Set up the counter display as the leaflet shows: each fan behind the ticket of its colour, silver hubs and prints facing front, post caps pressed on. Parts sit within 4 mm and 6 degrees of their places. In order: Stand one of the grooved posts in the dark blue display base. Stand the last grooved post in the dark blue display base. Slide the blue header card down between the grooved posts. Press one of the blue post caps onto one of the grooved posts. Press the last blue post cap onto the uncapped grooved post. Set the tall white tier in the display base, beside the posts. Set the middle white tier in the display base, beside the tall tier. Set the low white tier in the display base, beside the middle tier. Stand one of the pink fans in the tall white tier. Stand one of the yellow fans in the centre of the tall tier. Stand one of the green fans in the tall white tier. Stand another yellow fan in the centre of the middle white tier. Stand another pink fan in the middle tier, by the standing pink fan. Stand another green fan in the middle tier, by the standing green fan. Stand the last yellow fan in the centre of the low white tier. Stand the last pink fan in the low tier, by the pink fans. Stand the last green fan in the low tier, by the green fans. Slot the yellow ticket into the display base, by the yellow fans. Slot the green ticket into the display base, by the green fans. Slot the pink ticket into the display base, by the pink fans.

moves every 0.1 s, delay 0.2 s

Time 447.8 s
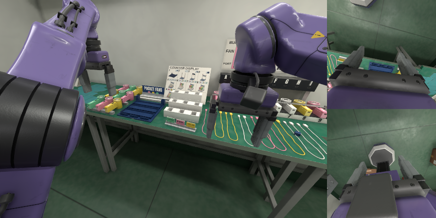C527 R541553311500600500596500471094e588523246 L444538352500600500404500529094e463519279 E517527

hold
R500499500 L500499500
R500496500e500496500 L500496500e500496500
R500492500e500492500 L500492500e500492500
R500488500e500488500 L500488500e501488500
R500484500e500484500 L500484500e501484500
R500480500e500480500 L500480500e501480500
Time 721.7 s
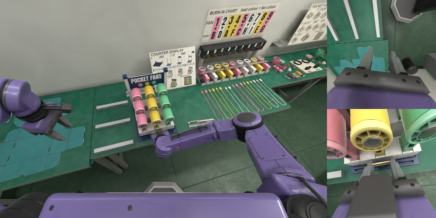C554 R490677334482571568596499526049e576602302 L405613302500600500500500400046e366581231 E500554

R500507500
R501506500
R501506500
hold
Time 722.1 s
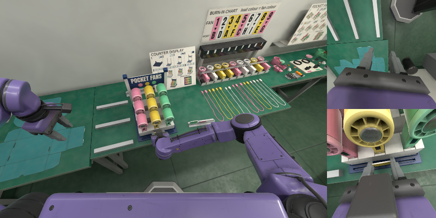C554 R490679334482571568596500526049e575603302 L405613302500600500500500400046e366581231 E500554

hold
hold
hold
R501502500
R501499501
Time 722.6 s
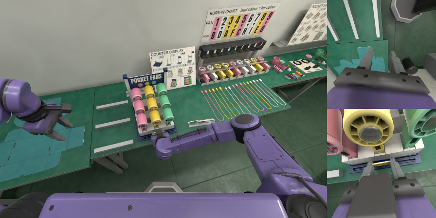C554 R490679334481570569596500526049e575603302 L405613302500600500500500400046e366581231 E500554

R501495501
R500492501499500500500
R500492500
hold
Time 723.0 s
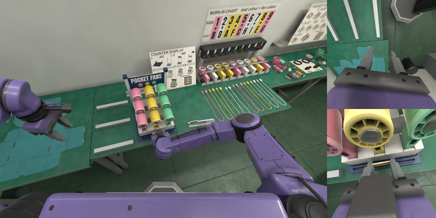C554 R491678334482571568596500526049e576602302 L405613301500600500500500400046e366581230 E500554

hold
hold
R500503500
R500506499
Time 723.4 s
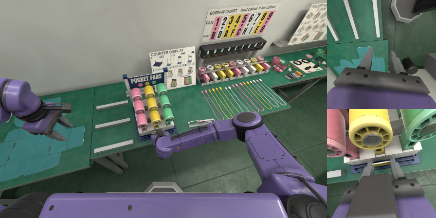C554 R491677334481571568596500526049e576601303 L405612302500600500500500400046e366581231 E500554

R500508498
R500507498e500506497
R500506499e500506497
R500506500
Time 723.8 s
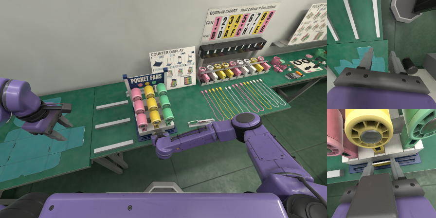C554 R490679333481571568596500526049e576602302 L405613302500600500500500400046e366581231 E500554

hold
hold
hold
R500502501
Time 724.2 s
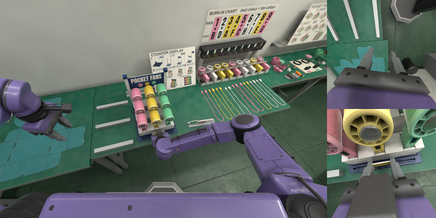C554 R490680334481570569596500526049e575603302 L405613302500600500500500400046e366581231 E500554

R500499501
R500495502
R500492502
R500492501
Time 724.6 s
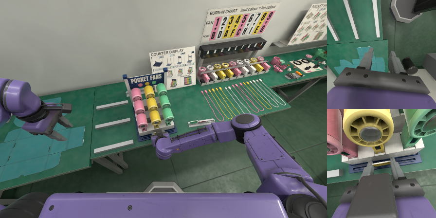C554 R490679333481571568596500526049e576603302 L405613301500600500500500400046e366581231 E500554

R500496500
hold
hold
R500503501
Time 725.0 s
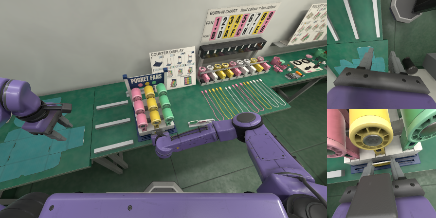C554 R490677334481571568596500526049e576601303 L405613302500600500500500400046e366581231 E500554

R500506501
R500507501
R500507500
R500506500
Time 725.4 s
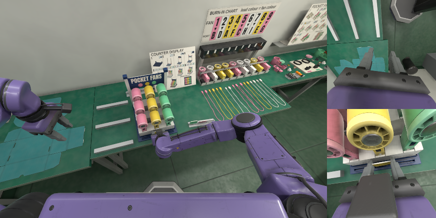C554 R490678334482571568596500526049e576602302 L405613301500600500500500400046e366581231 E500554

R500506500
hold
hold
hold
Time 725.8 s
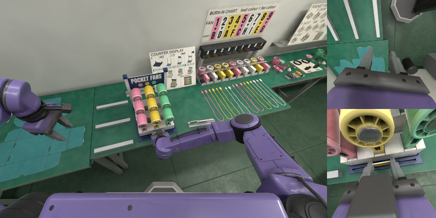C554 R490681334482571568596500526049e575603302 L405613302500600500500500400046e366581231 E500554

R500503500
R500505500
R500507500
R500507501e499507497
R500505501
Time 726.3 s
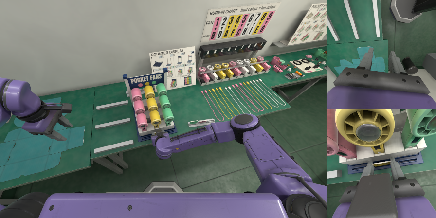C554 R490682334481571568596500526049e575603302 L405613302500600500500500400046e366581231 E500554

hold
hold
hold
hold
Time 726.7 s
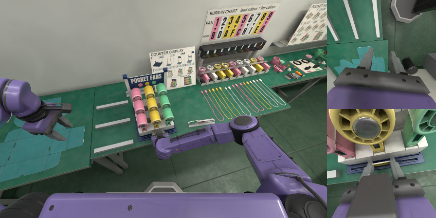C554 R490682335481571568597500526049e575605302 L405612302500600500500500400046e366581231 E500554

hold
R500504501500500500510
R500504501500500500507
R500502501500500500500
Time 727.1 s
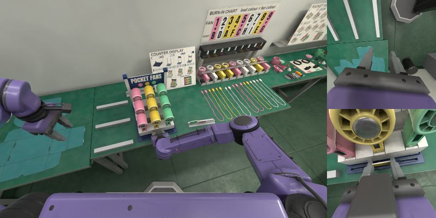C554 R490682334481571568597500526052e575605302 L405613302500600500500500400046e366581231 E500554

hold
R501498498
R502494494
R507487487
R515479479
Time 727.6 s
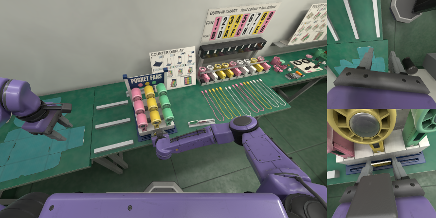C554 R490683334482571568597500526058e575605301 L405613301500600500500500400046e366581231 E500554

R528475476500501500500
R542474477500502500500e538480496
R554474484500503500500e550478489
R562476494500503499500e558475482
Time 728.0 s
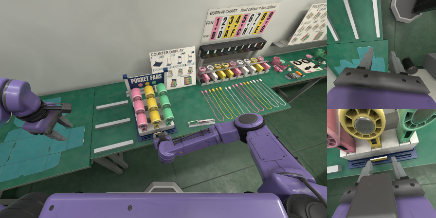C554 R495677328481571568597500526056e580601302 L405613302500600500500500400046e366581231 E500554

R565478508500504499500e560474475
R564482521500504500500
R561487534500504500500
R558493543500503500500
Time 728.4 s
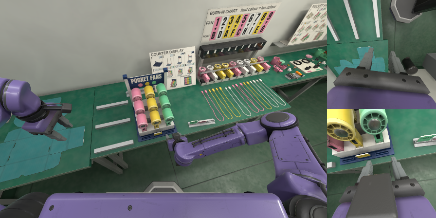C554 R518668326484571569597500522056e604590294 L405613302500600500500500400046e366581231 E500554

R554499548500503500500
R550504551e521491479
R542509547501502500500e512497487
R533514539501502500500e504504494
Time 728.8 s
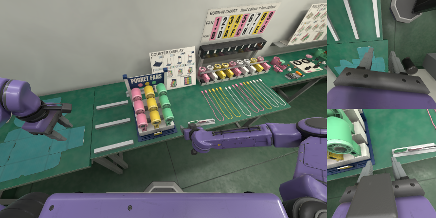C554 R538666341487571569598500519056e616584284 L405613302500600500500500400046e366581231 E500554

R521516526
R511516514
R504512505
hold
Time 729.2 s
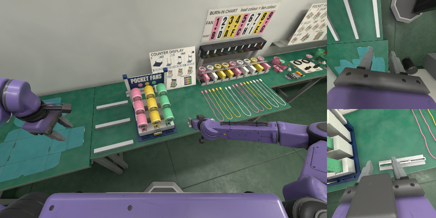C554 R549671354488571570599500517056e616585283 L405613301500600500500500400046e366581231 E500554

hold
hold
hold
hold
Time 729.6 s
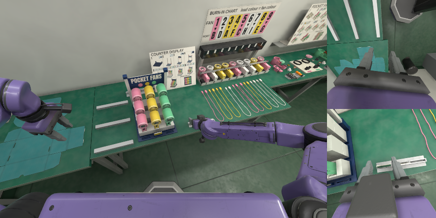C554 R549673355488571570599500517056e616586283 L405613302500600500500500400046e366581231 E500554

R500504499
R501509499
R501518499
R501523500
R500523499
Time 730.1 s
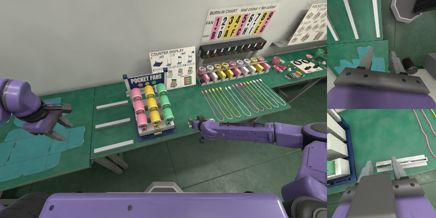C554 R549676355488571570599500517056e615587284 L405613302500600500500500400046e366581231 E500554

R500518500
R500511499
hold
hold
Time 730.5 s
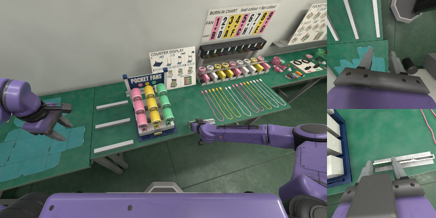C554 R549682354488571570599500517056e614590285 L405613301500600500500500400046e366581231 E500554

hold
hold
R500500500500500500460
R500500500500500500460
R500500500500500500460
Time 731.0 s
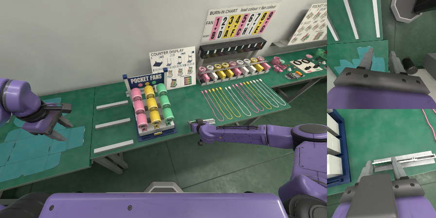C554 R549683354488571570599500517049e613591285 L405613301500600500500500400046e366581231 E500554

R500500500500500500490
R500498500500500500490
R500494500500500500490
R499487498
R497480495e507491495
R490476486500499500500e507491495
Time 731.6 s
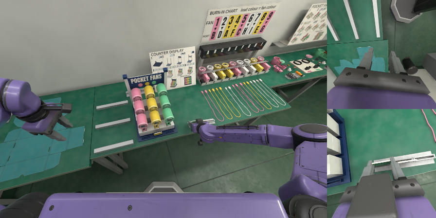C554 R549682354488571570599500517049e613590285 L405613301500600500500500400046e366581231 E500554

R481476474e506494495
R470479463500498500500
R461482458500497500500
R452486460500496500500
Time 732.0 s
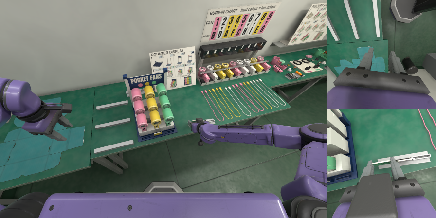C554 R546675350487571570598500518049e616587283 L405613301500600500500500400046e366581231 E500554

R445491468500496500500e472508526
R441497483500496500500e462513531
R440504499500496500500e456516531
R448509510500496500500e456516526
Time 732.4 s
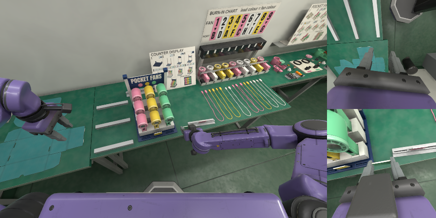C554 R531669336485571569598500521049e611588288 L405613302500600500500500400046e366581231 E500554

R460515514e464515518
R476517512500498500500
R489515507
R497511502
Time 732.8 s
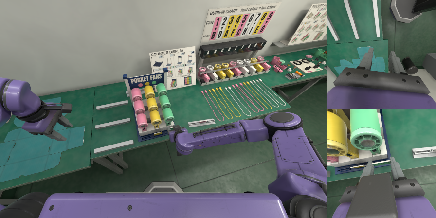C554 R511673338482571569597500526049e594595298 L405613301500600500500500400046e366581231 E500554

hold
hold
hold
hold
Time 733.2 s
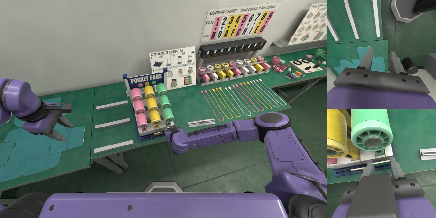C554 R509676339482571568596500526049e592596299 L405613302500600500500500400046e366581231 E500554

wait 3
R500504500
R500509499
R500510499
R500509499
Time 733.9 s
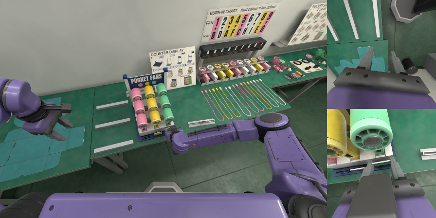C554 R509677339482571568596500526049e592596299 L405613302500600500500500400046e366581231 E500554

R500507500
R500506500
R501504500
hold
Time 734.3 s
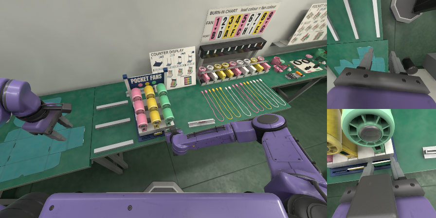C554 R509681339481571568596500526049e591598298 L405613301500600500500500400046e366581231 E500554

hold
hold
R500502500
R500505500
R500507500
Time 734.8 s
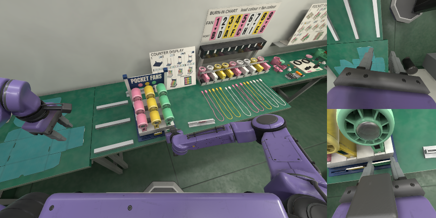C554 R509681339481571568596500526049e591599298 L405613302500600500500500400046e366581231 E500554

R500506500
R500504500
hold
R500504500
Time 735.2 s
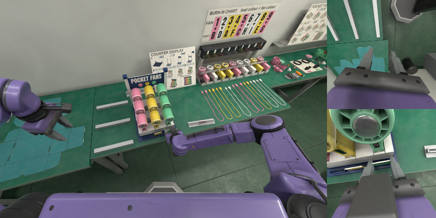C554 R509682339481570569596500526049e591600298 L405613302500600500500500400046e366581231 E500554

hold
R500504500
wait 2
R500504500499499499510
R500504500499499499507
hold
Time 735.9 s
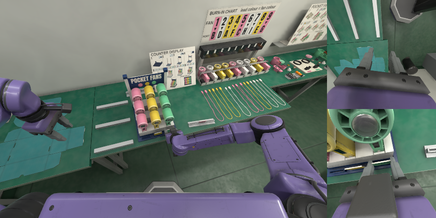C554 R509683339481570569596500526049e591600298 L405613302500600500500500400046e366581231 E500554

R500499500500500500500
R500497499
R501494495e505500497
R507488492
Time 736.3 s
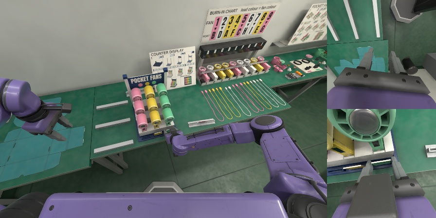C554 R509683339481571568596500527056e591600298 L405613302500600500500500400046e366581231 E500554

R516481489501501501500
R530475493503502501500
R545472500505503501500e541480481
R556473511507503501500e549478472
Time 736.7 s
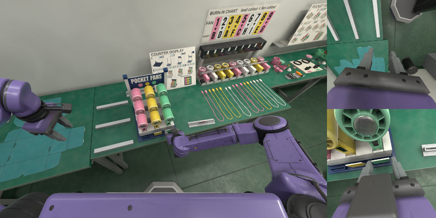C554 R513679336481570569596500526056e597597296 L405613301500600500500500400046e366581231 E500554

R563476519508503501500e549479465
R565479526508503502500e545479462
R566484530508504502500e539483461
R565490532508504502500e531489463
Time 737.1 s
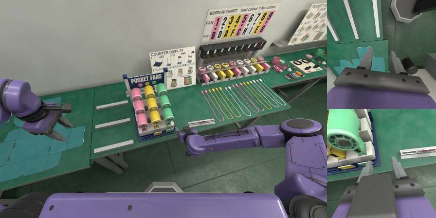C554 R529671339482565574597500524056e610591288 L405613302500600500500500400046e366581231 E500554

R564496532509504501500e524494467
R558505528508503501500
R547513522506502501500
R532517514504502501500
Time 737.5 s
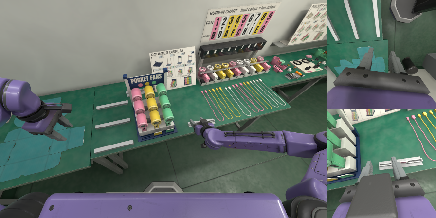C554 R554666351485556582598500519056e623586273 L405613302500600500500500400046e366581231 E500554

R517517507
R506512502
hold
hold
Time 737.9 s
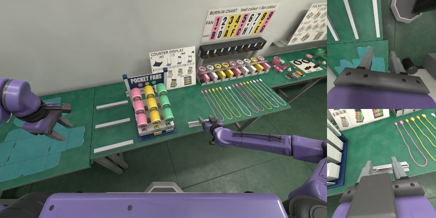C554 R565672356486552584599500517056e623588272 L405612301500600500500500400046e366581231 E500554

hold
hold
hold
R499504500
R499510500
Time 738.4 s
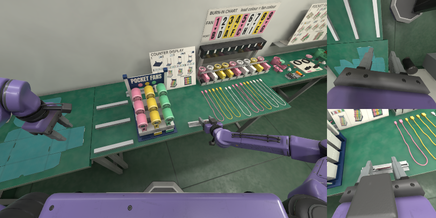C554 R565673356486552584599500517056e623588272 L405613302500600500500500400046e366581231 E500554

R500518500
R500523500
R500523500
R500519500
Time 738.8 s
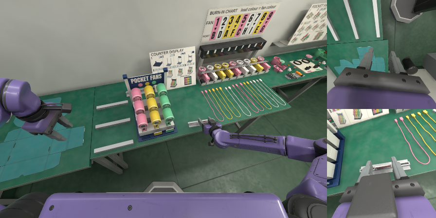C554 R565678356486552584599500516056e622590274 L405613302500600500500500400046e366581231 E500554

R500511500
hold
hold
hold
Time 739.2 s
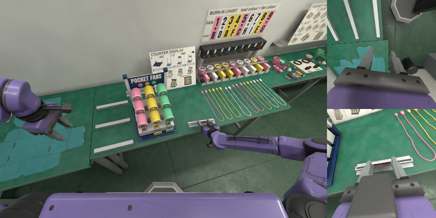C554 R565683356486552584599500517056e620593276 L405613301500600500500500400046e366581231 E500554

hold
R500500500500499500460
R500500500500499500460
R501500500500500500460
R501500500500500500490
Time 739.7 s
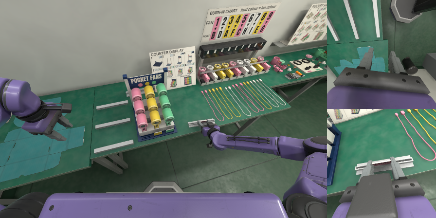C554 R565683356485552584599500517049e620593276 L405613301500600500500500400046e366581231 E500554

R500497500500500500490
R500493500500500500490e504498495
R498486497
R494480491
R486476479499500500500
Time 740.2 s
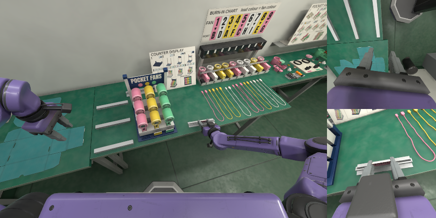C554 R565681356485552584599500517049e620593275 L405613301500600500500500400046e366581231 E500554

R475478465498499500500
R465481453497499499500
R456485445497499499500e500503499
R451486443497499499500e494510505
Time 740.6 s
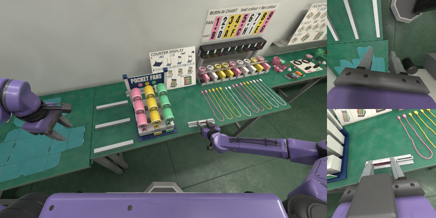C554 R559674347485553583598500518049e623589272 L405612301500600500500500400046e366581231 E500554

R447488444496498499500
R443489448496498499500
R439491452495498499500
R434493459495498499500e456529539
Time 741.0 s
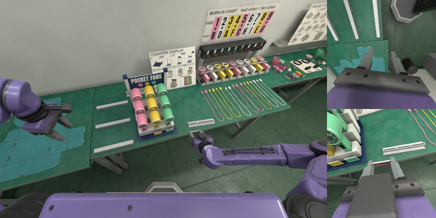C554 R540668326484557580598500519049e620593276 L405613302500600500500500400046e366581231 E500554

R430495467495498499500e445532540
R427497478495498499500e436531538
R425500489494498499500e431526534
R425503503494498499500e432521527
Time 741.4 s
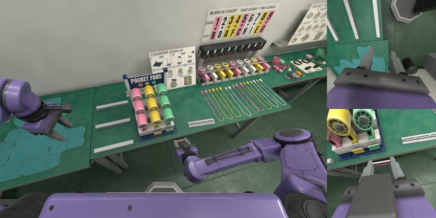C554 R519666314483562577598500521049e608601286 L405613301500600500500500400046e366581231 E500554

R427505515494497499500e436516519
R430508525494497499500e442514511
R435510534495497499500e448513505
R445514536496498500500e456513500
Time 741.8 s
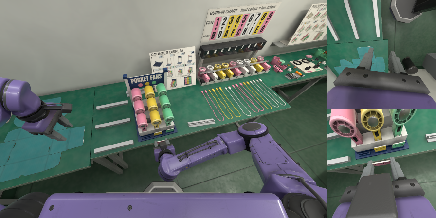C554 R493668315483567572597499524049e583609296 L405613301500600500500500400046e366581231 E500554

R458517532497498500500e466512497
R473518523
R487516513499499501500
R496512506
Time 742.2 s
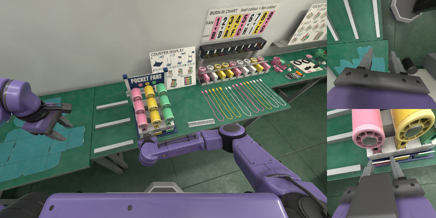C554 R473673327482571568597499526049e564614297 L405613301500600500500500400046e366581231 E500554

hold
hold
hold
hold
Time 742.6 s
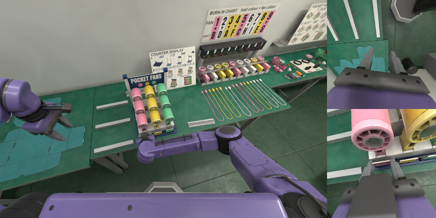C554 R471676329481571568597500526049e563616296 L405612302500600500500500400046e366581231 E500554

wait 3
R501503500
R500507500
R500509500
R500508499
R501507500
